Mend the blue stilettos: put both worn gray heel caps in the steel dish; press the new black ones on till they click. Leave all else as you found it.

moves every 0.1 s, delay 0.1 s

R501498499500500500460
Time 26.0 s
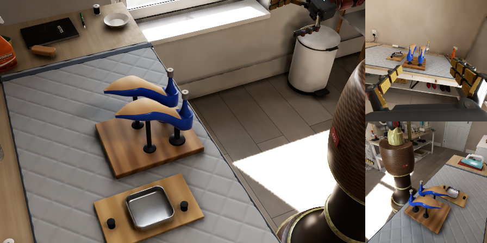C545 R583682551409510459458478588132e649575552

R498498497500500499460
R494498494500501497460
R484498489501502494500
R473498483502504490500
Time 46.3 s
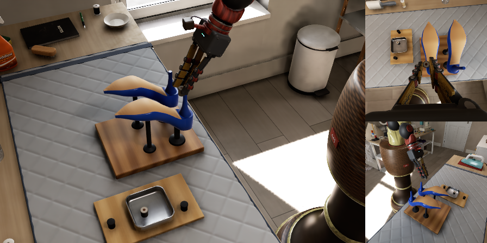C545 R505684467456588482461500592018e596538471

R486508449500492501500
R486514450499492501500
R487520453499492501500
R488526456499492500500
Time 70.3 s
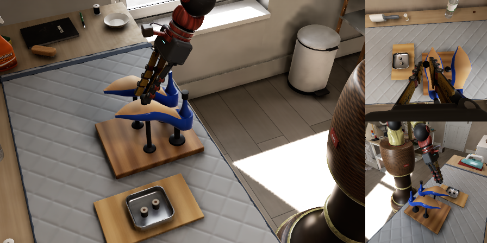C545 R484681465454587482464500593018e586543470

R522501557500508499500
R522500556501508500500
R521500556501508500500
R521500554501508500500
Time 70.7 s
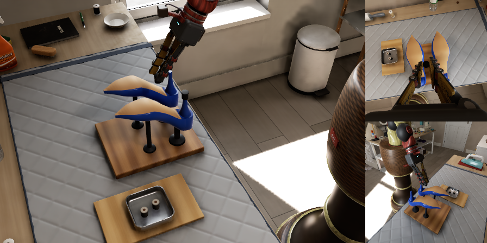C545 R492681487453587487474500597018e591541480

R518503547500507500500
R515506537501505500500
R510511523501503500500
R506514511
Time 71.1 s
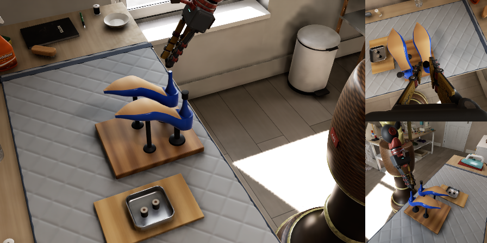C545 R497684503452587490481500598018e593542487

R503512503
R501506500
R501501499
hold
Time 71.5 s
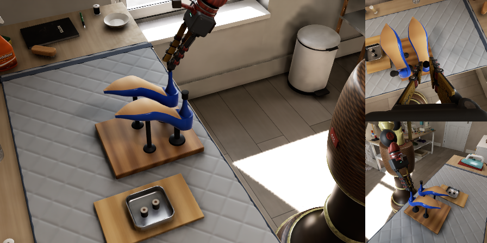C545 R498688504452587491481500598018e591544488

hold
hold
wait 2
R501499497
hold
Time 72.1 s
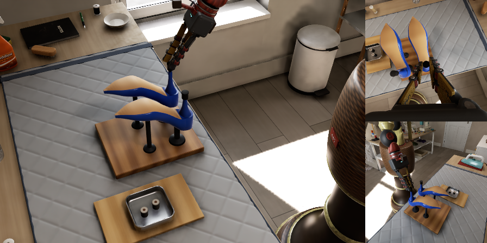C545 R498688504452587491481500598018e591545488

hold
hold
R502501499
R502504499
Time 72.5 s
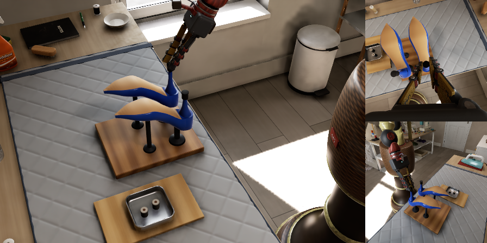C545 R498688503452587491481500598018e591545488

R502506499
R501507499
R501508499
R502511499
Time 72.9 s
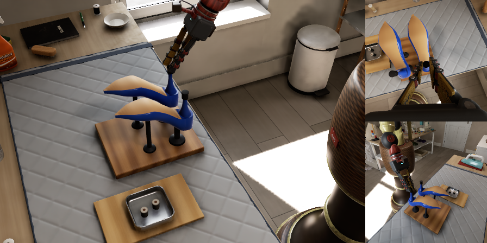C545 R498692503452587491481500598018e589547488

R502511499
R502511499
R502513499
R502516499
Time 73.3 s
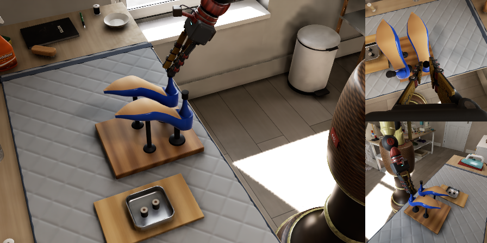C545 R498694503451586491481499598018e588549489

hold
R502517499
hold
hold
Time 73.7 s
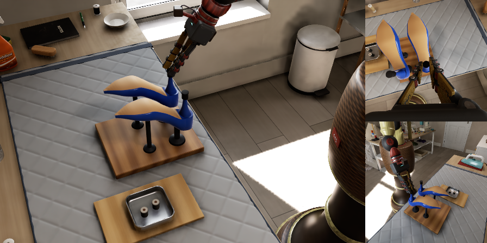C545 R498694503450586491481499598018e588550489

R502511499
R502506499
R503500499
R503496499
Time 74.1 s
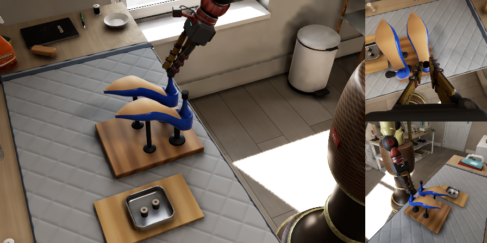C545 R497694503451587491481499598018e588549489

R503495499
hold
hold
R503496499499501500517
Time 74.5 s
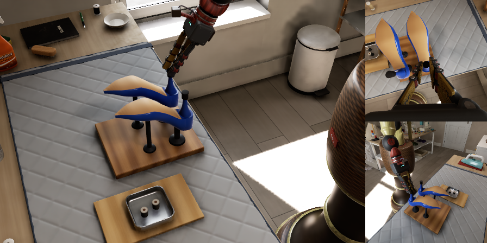C545 R497694503452587491481499598018e589548488

R503497499
R503497499500500500500
hold
hold
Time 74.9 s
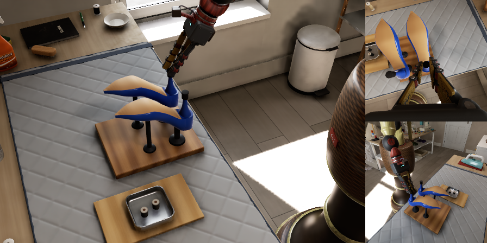C545 R498694503452587492481499598020e589548488

hold
hold
hold
hold
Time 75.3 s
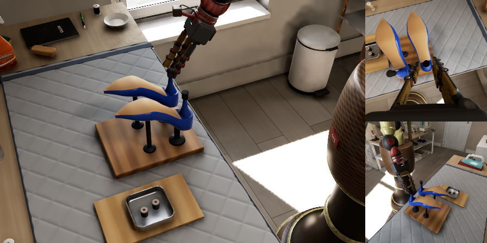C545 R498694503452587491481500598035e588548488

hold
hold
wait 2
R503494500500500500540
R505487500500500500540
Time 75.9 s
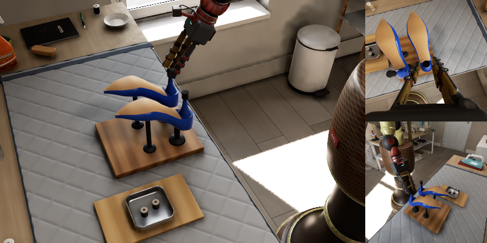C545 R498694503452587491481500598035e589548488

R510476501500500501540
R517468502500500500540
R526460504500500500540
R532458505500500500540
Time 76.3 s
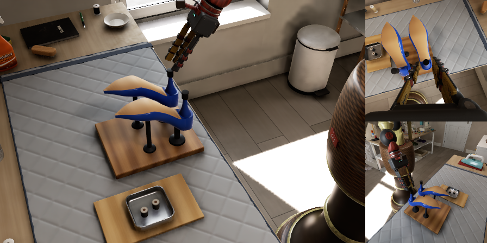C545 R502684504452587491482500598039e598539487

R533461505500500500540
R529467504500500499540
R521478503
R513487502
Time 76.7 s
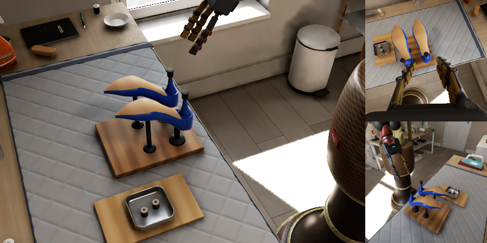C545 R514669506451587492482499598072e611530484

R506494500
hold
hold
hold
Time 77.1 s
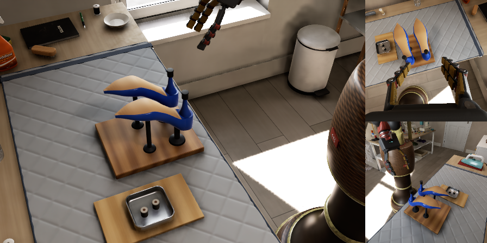C545 R516668507452587491482500598090e613529483

hold
hold
hold
R502498500
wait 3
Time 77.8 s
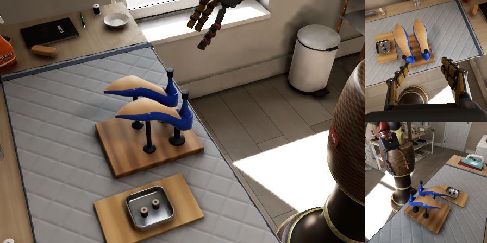C545 R516667507452587491482500598090e613529483

hold
hold
hold
hold
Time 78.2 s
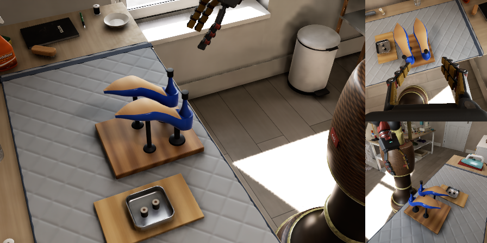C545 R516667507452587491482500598090e613529483

hold
hold
hold
hold
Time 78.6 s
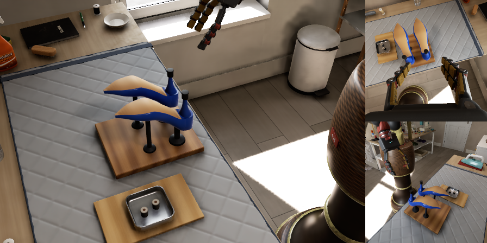C545 R516667507452587491482500598090e613529483

done
